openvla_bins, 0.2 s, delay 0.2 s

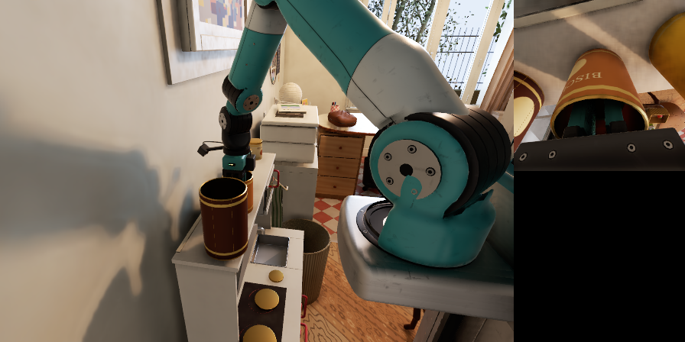R -53 43 734, -1 91 42, 18 -42 89, 15. Camera 421, 0 -90 -43

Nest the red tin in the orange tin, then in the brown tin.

128 130 129 128 128 128 57
